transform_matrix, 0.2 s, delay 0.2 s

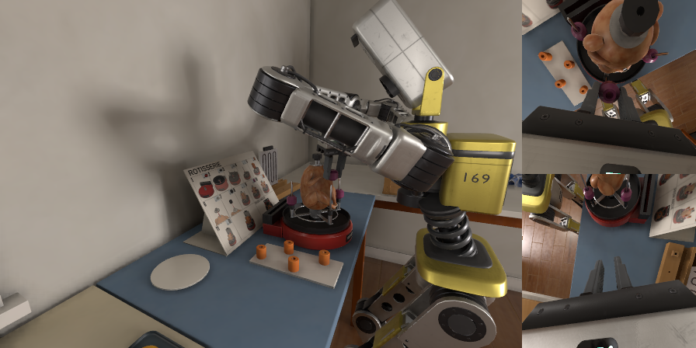R 396 -331 290, -18 46 -87, 93 37 0, 20. L 258 27 243, 16 -13 -98, -62 -78 0, 32. Base. Camera 63 768 435, 51 -83 -24, -86 -51 -3
right matrix: -0.319 0.930 -0.181 0.396 0.811 0.367 0.455 -0.331 0.490 -0.001 -0.872 0.290; gripper: 0.020
left matrix: 0.764 -0.624 0.163 0.258 -0.611 -0.781 -0.126 0.027 0.206 -0.003 -0.979 0.243; gripper: 0.032
base: 0.000 0.000 0.000

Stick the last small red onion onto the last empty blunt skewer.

right matrix: -0.319 0.930 -0.181 0.396 0.811 0.367 0.456 -0.331 0.490 -0.002 -0.872 0.290
left matrix: 0.764 -0.625 0.163 0.258 -0.610 -0.781 -0.133 0.030 0.211 0.002 -0.978 0.237; gripper: 0.000
